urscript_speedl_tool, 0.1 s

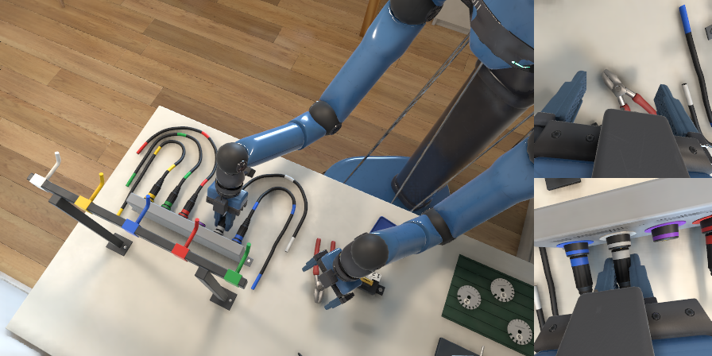R -128 1035 314, -17 88 -44, -90 4 43, 21. L 120 1015 146, -37 91 -17, -49 -4 87, 94. Camera 1890, -1 92 40, 100 1 0

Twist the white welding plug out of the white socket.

speedl(in_tool([0.001, 0.000, -0.003, -0.84, 0.00, -0.44]), a=5) # right
rq_move(255) # right
speedl(in_tool([0.000, 0.000, 0.000, 0.00, 0.00, 0.00]), a=5) # left
rq_move(0) # left
